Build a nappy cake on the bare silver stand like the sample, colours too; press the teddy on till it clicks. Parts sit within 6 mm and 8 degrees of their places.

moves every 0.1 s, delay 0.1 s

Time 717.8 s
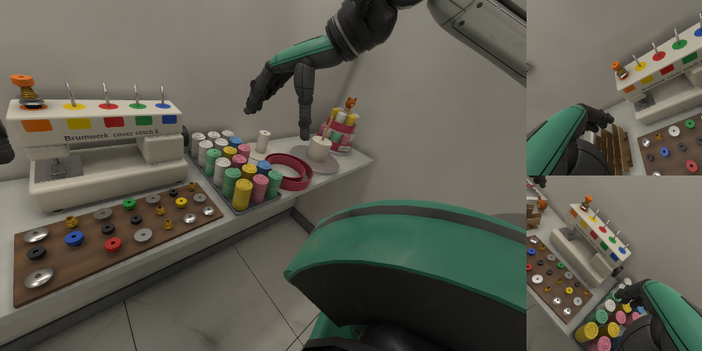C535 R513528334500600501420500560096t515488623i521606624m504606625r487607622l472604602e605508284 L437534295500600499580499440096t515512623i521394624m504394625r487393622l472396602e417504208 E445526

hold
R501496499e501502504 L501496499e499503502
R502489499e503501510 L501489499e499505505
R502481499501500501500e505496515 L502480499501500501500e500503507
R502474499e505488516 L502473499e503498507
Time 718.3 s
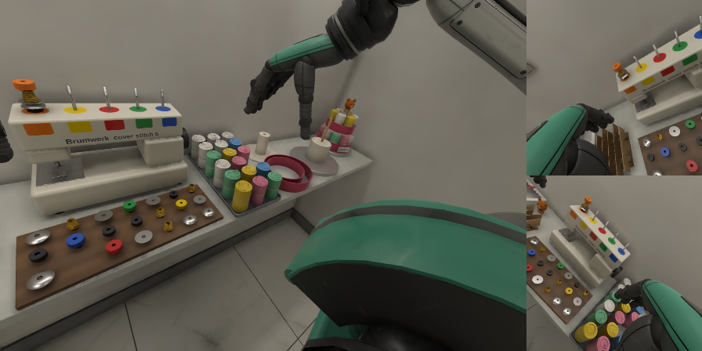C535 R513528335500600501420499560096t515488623i521606624m504606625r487607622l472604602e604511287 L436533296500600499580500441096t515512623i521394624m504394625r487393622l472396602e416507209 E445526

R502470498e503482516 L502469498e506494506
R501474499e502480513 L501475499e506492504
R499477500e502479510 L499478500e506490503
R499479501e502479508 L498480501e506490502
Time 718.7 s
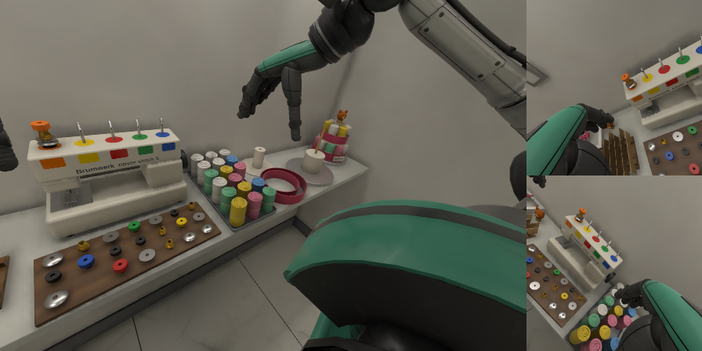C533 R507529338499600501419498559096t515488623i521606624m504606625r487607622l472604602e600517297 L431534299499600500581501441096t515512623i521394624m504394625r487393622l472396602e413517215 E445526

R499479501e501479508 L499479501e507490503
R499480500e501479507 L500481500e507491503
R499480500e501479508 L499481500499500499500e507493504
R499484501500500499500e501479506 L499485501e507496504
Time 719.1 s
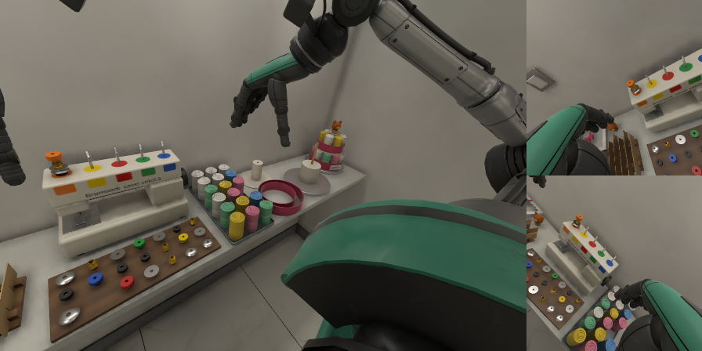C532 R502532341499600501419499559096t515488623i521606624m504606625r487607622l472604602e596520304 L427537302499600500581501441096t515512623i521394624m504394625r487393622l472396602e411524218 E445526

R498491501e501485504 L498493501e506504505
R498498501 Le503509504
hold
hold
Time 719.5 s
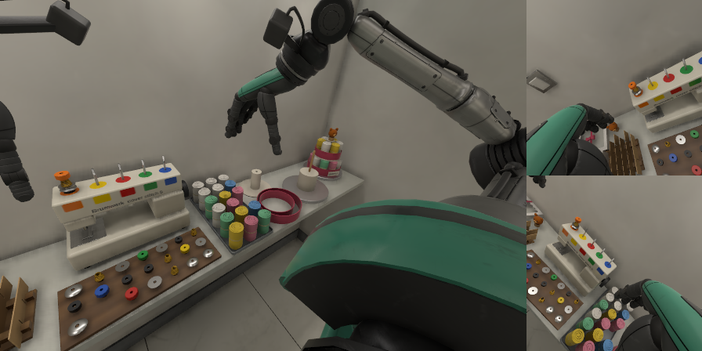C531 R499535344500600501419500559096t515488623i521606624m504606625r487607622l472604602e594521308 L423541304500600499581499441096t515512623i521394624m504394625r487393622l472396602e411532222 E445526

hold
hold
R501499499 B501498498
B503491492
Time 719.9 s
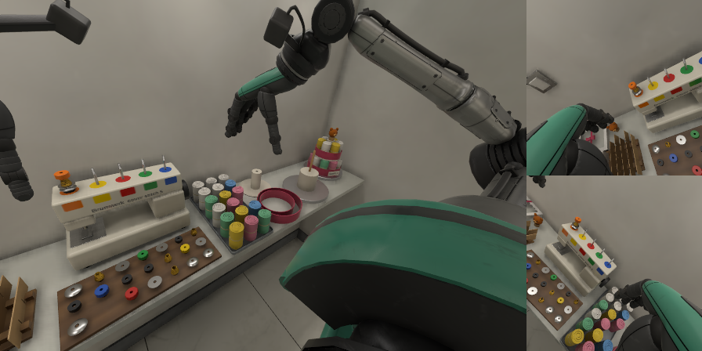C531 R499535344500600501419500559096t515488623i521606624m504606625r487607622l472604602e594520308 L424541304500600499581499441096t515512623i521394624m504394625r487393622l472396602e411532222 E445526

L500500501 B507482483
B512471474
B515461466
B518452458
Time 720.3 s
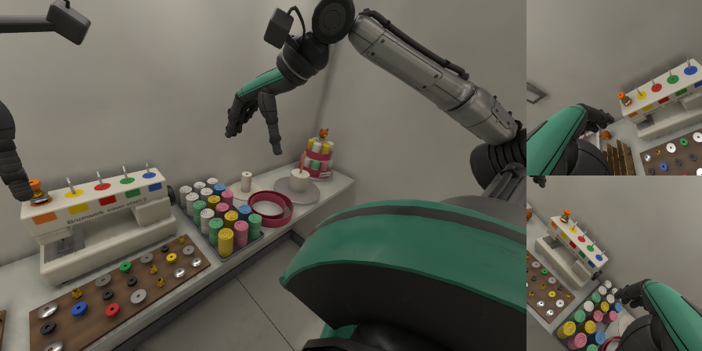C531 R499535344500600502419499559096t515488623i521606624m504606625r487607622l472604602e593521308 L424541304500600500581500442096t515512623i521394624m504394625r487393622l472396602e411532220 E445526

B520446452
B522441447
B523436443
B524433440
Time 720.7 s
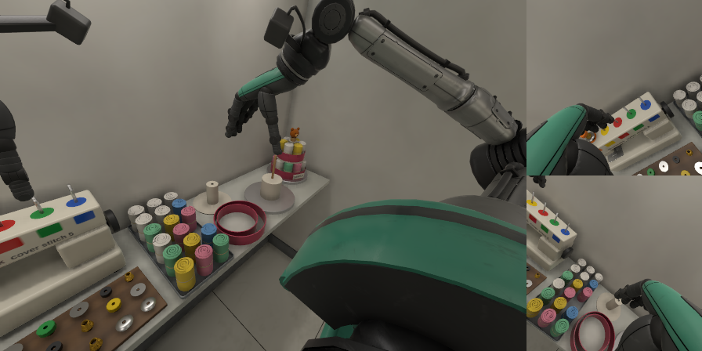C531 R499535344500600501419500559096t515488623i521606624m504606625r487607622l472604602e592520306 L424541304500600499581499441096t515512623i521394624m504394625r487393622l472396602e411532217 E445526

B524432439
B524432440
B523434442
B522439445
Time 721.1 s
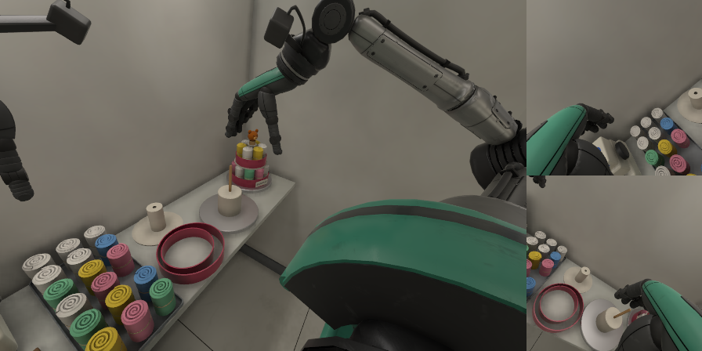C531 R499535344500600501419500559096t515488623i521606624m504606625r487607622l472604602e592520305 L424541304500600499581499441096t515512623i521394624m504394625r487393622l472396602e411532216 E445526

B520445450
R500498497500500500500 B518452456
B516459464
B512468471
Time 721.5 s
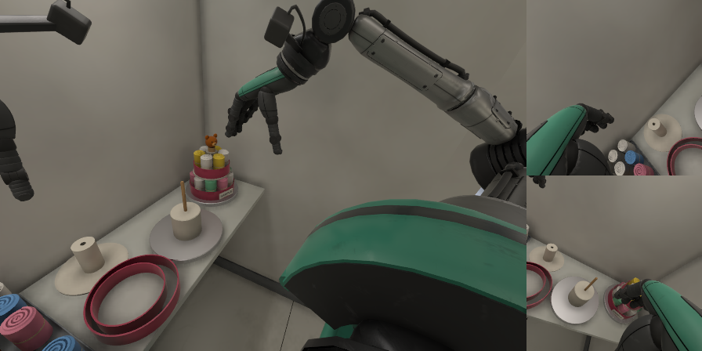C531 R499535344500600500419500559096t515488623i521606624m504606625r487607622l472604602e592520306 L424541304500600499581499441096t515512623i521394624m504394625r487393622l472396602e411532218 E445526

B509478480
B505489489
hold
hold
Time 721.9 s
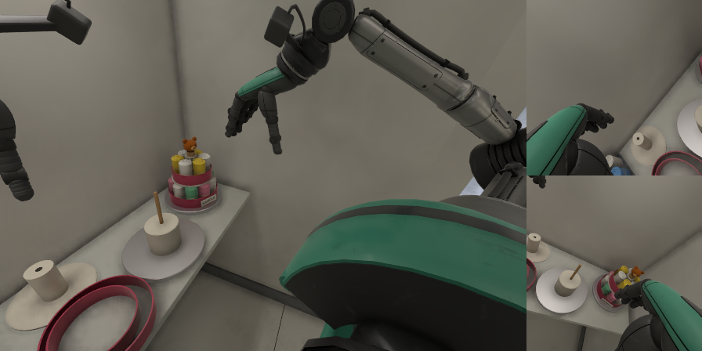C531 R499535344500600500419500559096t515488623i521606624m504606625r487607622l472604602e594520307 L423541304500600499581499441096t515512623i521394624m504394625r487393622l472396602e411532221 E445526

hold
hold
hold
E503501
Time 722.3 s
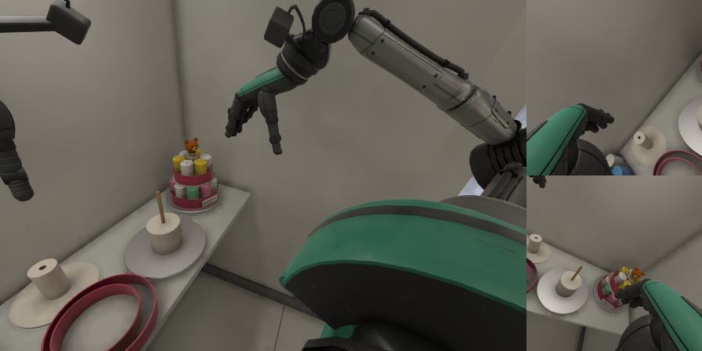C531 R499535344500600501419500559096t515488623i521606624m504606625r487607622l472604602e594521308 L424541304500600499581500442096t515512623i521394624m504394625r487393622l472396602e411532222 E445526

E521509
E551522
E583535
E602543
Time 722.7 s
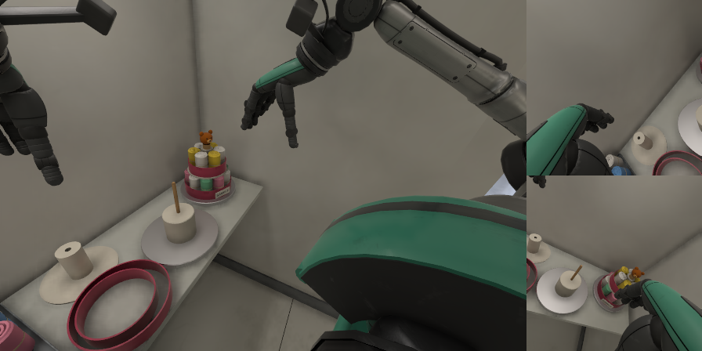C534 R511534343500600501426500567096t515488623i521606624m504606625r487607622l472604602e602519298 L432539312500600499575499433096t515512623i521394624m504394625r487393622l472396602e411531232 E451529

E601543
E578533
hold
hold
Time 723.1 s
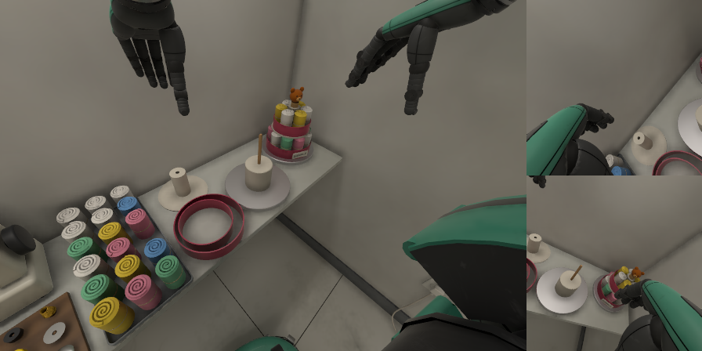C545 R555529332500600501456500590096t515488623i521606624m504606625r487607622l472604602e622515256 L469535333500600499544499410096t515512623i521394624m504394625r487393622l472396602e420526266 E474538

hold
hold
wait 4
Ri501500500r500492501l500499501
Ri502500500m501500500r500462496l502480507
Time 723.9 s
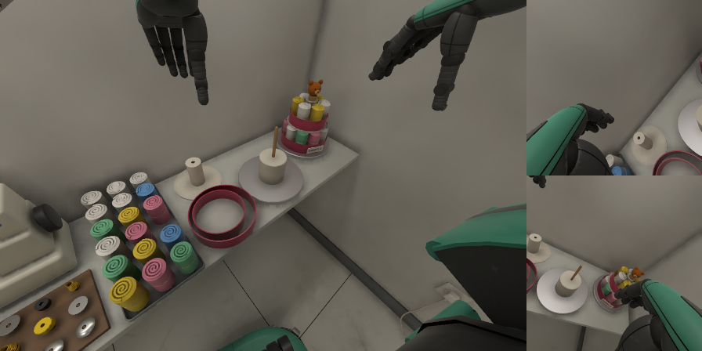C546 R559529330500600501460500592096t515488623i521606624m504606625r487607622l472604602e623514251 L474534334500600499540500408096t515512623i521394624m504394625r487393622l472396602e422526270 E476539

Rm502500500r502437471l505448498
Ri502500500m502500500r502445450l507437471
Rr502472451l505457452
Rr501495472
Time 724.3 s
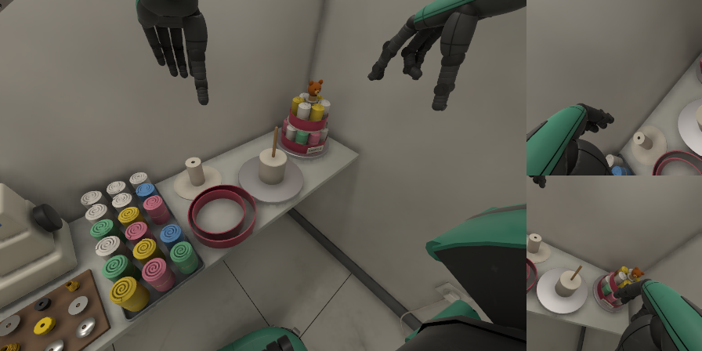C546 R559529330500600501460500592096t515488623i523605624m506606625r489545596l476553601e623514251 L474534334500600499540500408096t515512623i521394624m504394625r487393622l472396602e422526270 E476539

Rl500500481
Rr500501497
R496501499500498500500t500505501i500492501m500494500r500500498l501500498 L494500495500499500500e492498496
R490504498501494501500t500511501i500486501m500489500 L484501487500498500500e481492490
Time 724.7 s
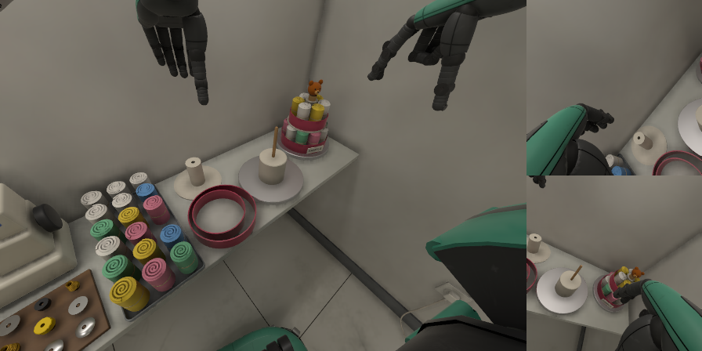C546 R559529330500600501460500592096t515488623i524605624m506606625r490540568l478539561e623514251 L474534334500600499540500408096t515512623i521394624m504394625r487393622l472396602e422526270 E476539

R481508497502489501500t500511501i500486501m500488500 L473502478500496500500e467486480
R474511496503485501500t500513500i500489500m500488500 L463502470500494500500e457483470
R470512496503482502500t500512500i500489500m500488500 L457503465500493500500e455478462
R470513496503482503500t500513500i500489500m500488500 L455504463500493500500e455479455
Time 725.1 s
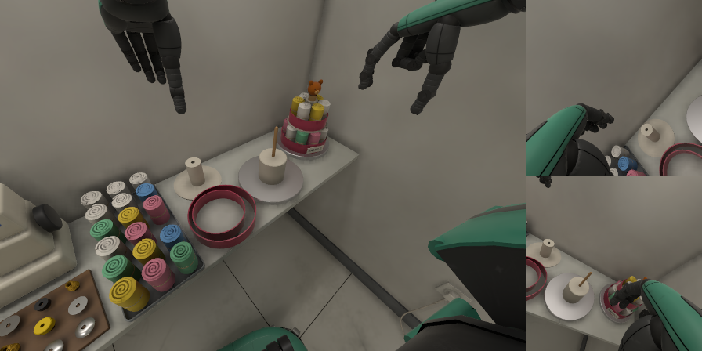C546 R553532329499600503448497586076t515500624i524590626m506593625r490540566l479539560e623516253 L464535326500600500545500411096t515512623i521394624m504394625r487393622l472396602e410521263 E476539

R471513496503482503500t500512500i500490500m500488500 L456503463500493500500e461479451
R471513495502482503500t500505500i500495500m500495500 L456503463499493500500e465481448
R471513496502482503500t500503500i500497500m500495500 L456503464499493500500e469492450
R470513496502482503500t500499500m500499500 L456503464499493500500e473504454
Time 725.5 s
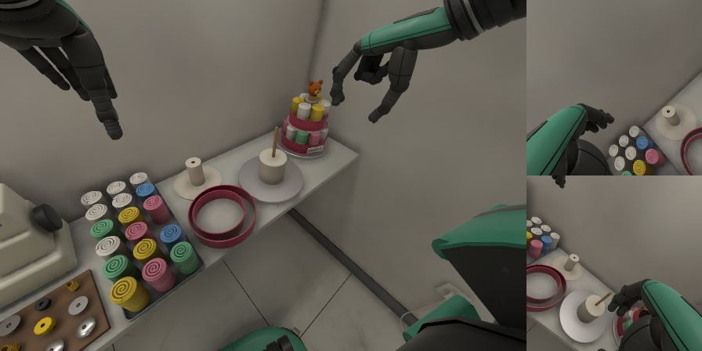C546 R540537328494600506428492569049t515514624i524578626m506580625r490540566l479539560e623520259 L446537311500600500553500415096t515512623i521394624m504394625r487393622l472396602e393513243 E476539

R470514497502482503500t500509499i499494499m500494499r500500498l500501499 L456504464499493500500e475511453
R470514497502482503500t500501500i500500499m500499500r500500499l500501500 L456504464500493500500
R471513497502482503500t500508499i500497499m500496499l500500499 L456504464500493500500
R471513496502482504500t500498500i500503500m500501500r500500501l500500501 L456504464499493500500
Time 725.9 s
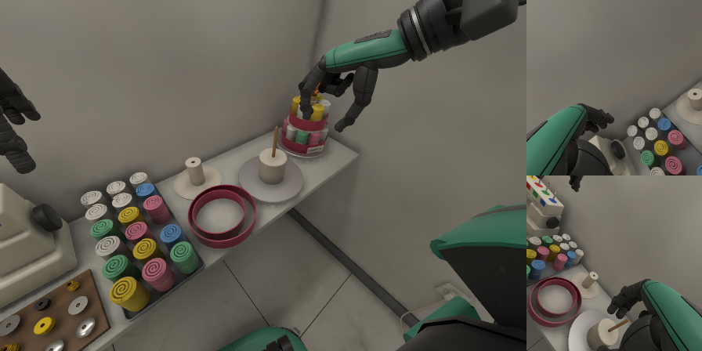C546 R528543326489599506414487549041t515518624i523574625m506576625r490540565l479539559e622524268 L429539297500600500562500421096t515512623i521394624m504394625r487393622l472396602e382516223 E476539

R471513496501482504500 L456503464499493500500
R471513497501482504500 L456504464499493501500
R471512497501482504500 L456503464500493501500
R471512497501482504500 L456504464500494500500
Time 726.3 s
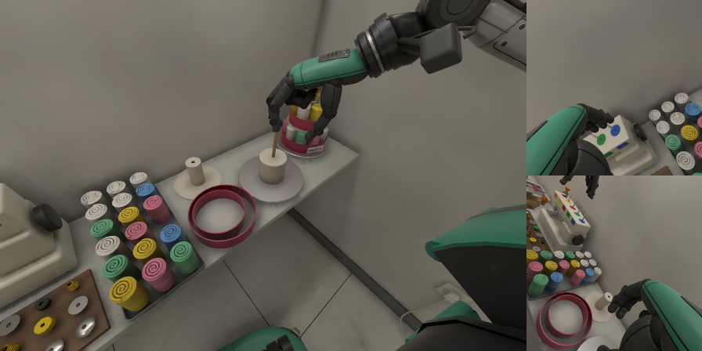C546 R515549325483598505405482525044t515517624i523576625m506576625r490540566l478539560e618529280 L411541282500600500569500428096t515512623i521394624m504394625r487393622l472396602e378523202 E476539

R475511498500484503500 L456504463500494500500
R481509498500488502500 L455504463499493500500
R489505498500493501500 L456503463500493501500
R495502499 L457504464500493501500
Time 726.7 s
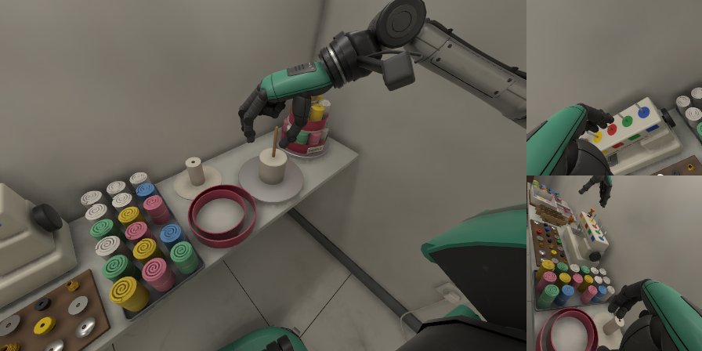C546 R505553324478598500402478503044t515517624i523577625m506576625r490540566l478539560e611537291 L393542267500600500575500434096t515512623i521394624m504394625r487393622l472396602e382530179 E476539

L463504468500494500500
L471502476500495500500e513508478
L482501485e508506489
L492500494499498501500
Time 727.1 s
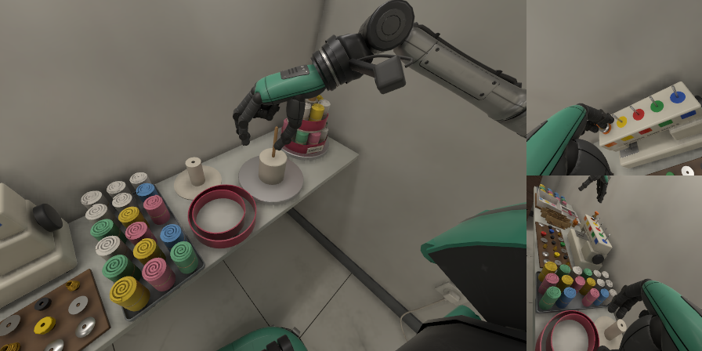C546 R503554324478597500403478501045t515517624i523577625m506576625r490540566l478539560e610538292 L378544254501600501581500441096t515512623i521394624m504394625r487393622l472396602e389534164 E476539

hold
L501500501500500500500
hold
hold
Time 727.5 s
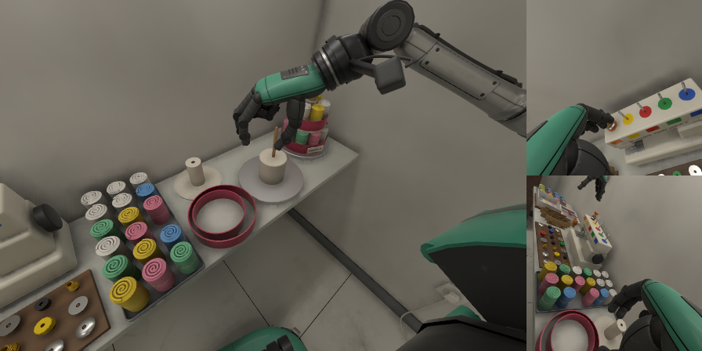C546 R503554324478597500403478501045t515517624i523577625m506577625r490540566l478539560e610538292 L375544253500600500581500442096t515512623i521394624m504394625r487393622l472396602e389535163 E476539

hold
R500512501
R500526502
R500541503
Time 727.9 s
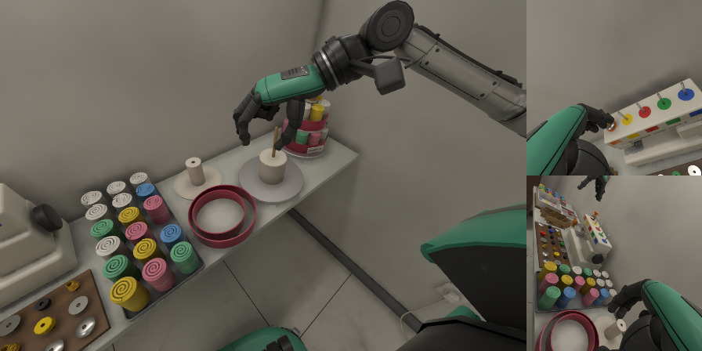C546 R503555324478597500403478501045t515517624i523577625m506577625r490540566l478539560e610538292 L376544253500600500581500442096t515512623i521394624m504394625r487393622l472396602e389535163 E476539

R499550503
R499554504
R499555504
R499554504500500501500
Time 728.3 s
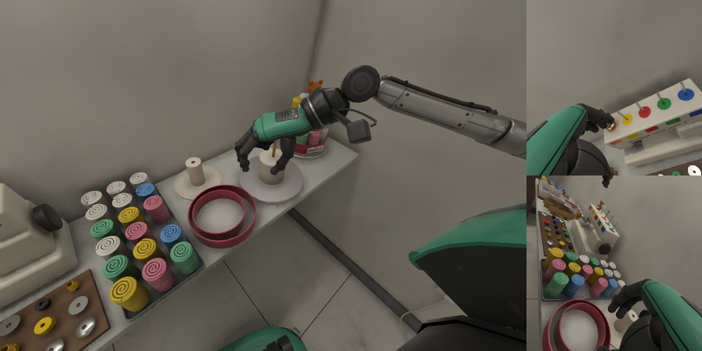C546 R503575325478598500402478501045t515517624i523577625m506577625r490540566l478539560e612539289 L376544253500600500581500442096t515512623i521394624m504394625r487393622l472396602e389535163 E476539

R499555503
R499554504
R499551504
R499541503
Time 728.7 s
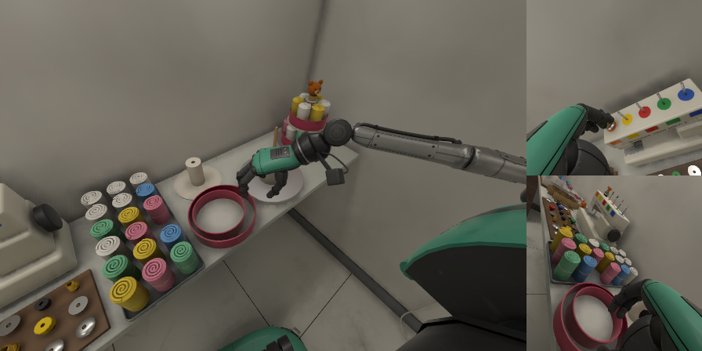C546 R503597326477597500403477500045t515517624i523577625m506577625r490540566l478539560e611545290 L376544253500600500581500442096t515512623i521394624m504394625r487393622l472396602e389535163 E476539

R499529502
R500514501
hold
hold
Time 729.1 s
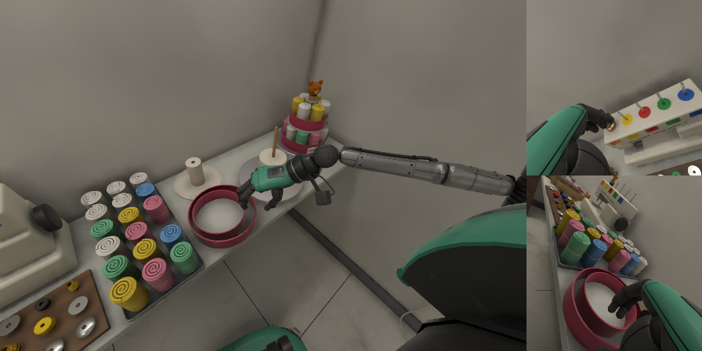C546 R502610327477597500403477500045t515517624i523577625m506577625r490540566l478539560e609550291 L376544253500600500581500442096t515512623i521394624m504394625r487393622l472396602e389535163 E476539

hold
R500500500
hold
R500501500t500506500i500496500m500495500
R500502501t500511500i500490500m500490500
R500503502t500512500i500489500m500489500
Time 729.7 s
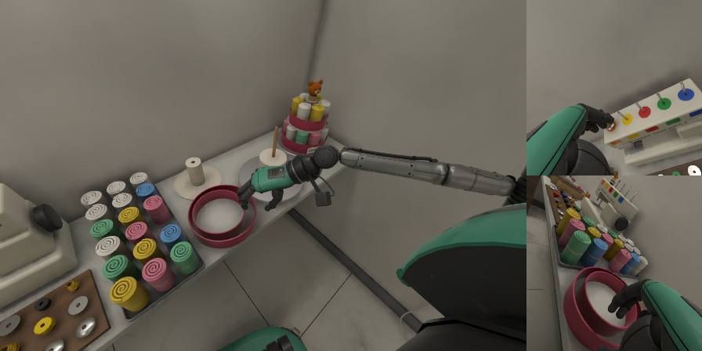C546 R503611327477597500403477500043t515518624i523576625m506576625r490540566l478539560e609550291 L376544253500600500581500442096t515512623i521394624m504394625r487393622l472396602e389535163 E476539

R500504502t500510500i500489500m500489500
R500504501t500499500i500501500m501500500e499499502
R500503501t500506499i500497500m500497499r500500498l501500498
R500502502t500501500i500497500m500497500r501500500l501500500
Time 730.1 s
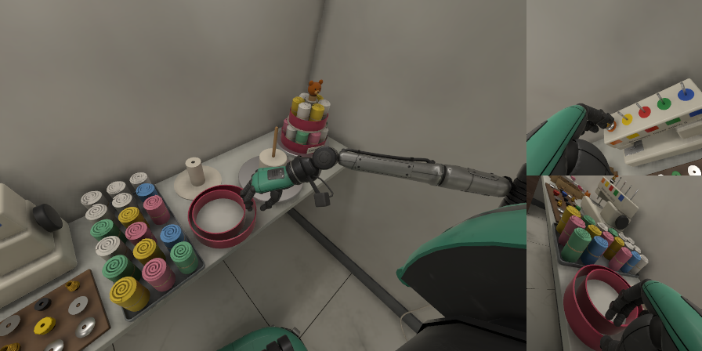C546 R503612328477597500403477500019t515529624i523564625m506564625r490540566l478539560e609551291 L376544253500600500581500442096t515512623i521394624m504394625r487393622l472396602e389535163 E476539

R500503501i500496500r501500500
R500504501t500502501i500496500r500500501
R500504501t500504499m500499499r499500500l500500499
R500503501t501512497i499494499m500495498r499500497l500500498
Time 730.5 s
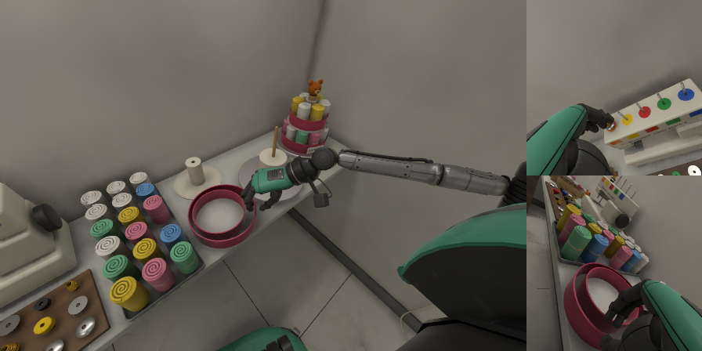C546 R503613328477597500403477500015t515531624i523562625m506561625r491540566l479539560e608551291 L376544253500600500581500442096t515512623i521394624m504394625r487393622l472396602e389535163 E476539

R500503501t500501500i501500500m501500500r499500500l500499500
R500503501t500505499i500497499m500497500r500500499l500500499
R500504501t499495502i501502501m500502502r500500502l500500501
R500505501
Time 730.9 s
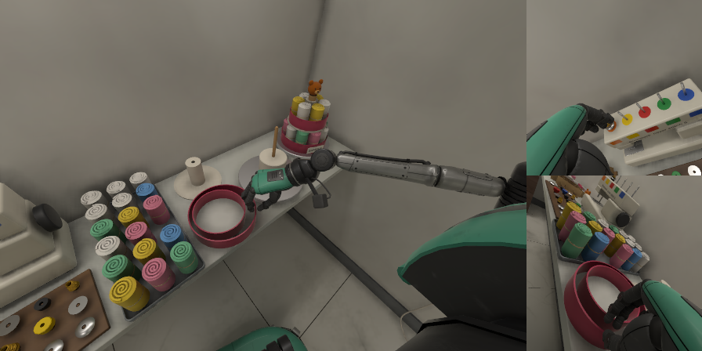C546 R503615329477597500403477500007t516537623i524559625m507559624r490540565l479539559e608552292 L376544253500600500581500442096t515512623i521394624m504394625r487393622l472396602e389535163 E476539

R500508501m500502501
R500511501i500501500
R500513500
R500511500
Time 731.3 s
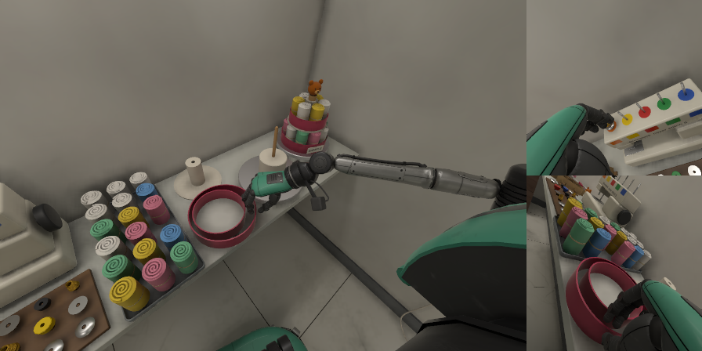C546 R503618329478597500403478500011t515534624i524560626m506560626r490540566l479539560e607553292 L376544253500600500581500442096t515512623i521394624m504394625r487393622l472396602e389535163 E476539

R500506500
hold
hold
Rt500505500i500495500m500494500
hold
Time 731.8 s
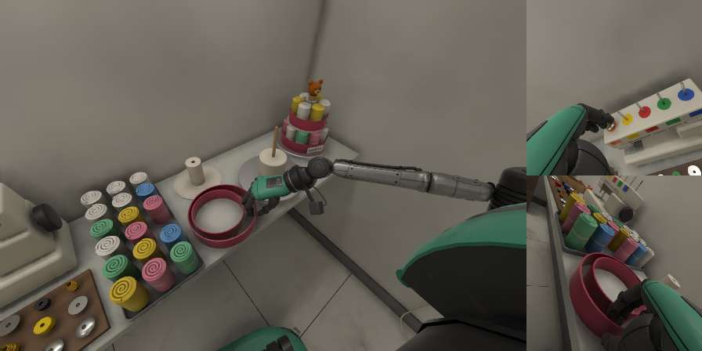C546 R503621329477597500403477500012t515534624i524560625m506560626r490540566l479539560e607554292 L376544253500600500581500442096t515512623i521394624m504394625r487393622l472396602e389535163 E476539

Rt500505500i500495500m500494500
Rt500505500i500494500m500494500
Rt500505500i500495500
Rt500504498i499498499m500497498
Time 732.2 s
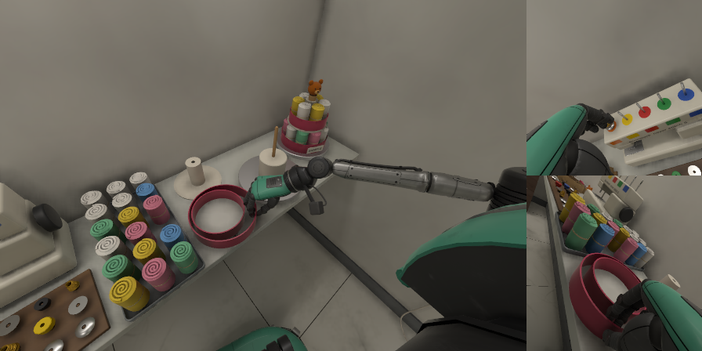C546 R503621329478597500403478500001t515538625i524555626m506554626r490540566l479539560e607554292 L376544253500600500581500442096t515512623i521394624m504394625r487393622l472396602e389535163 E476539

Rt501512495i498496497m499494495r500500498l500500498
Rt502519491i498493496m499491494r500500497l501500497
Rt503521491i498492496m499490494
R500493500t503519492r500500497l501501497
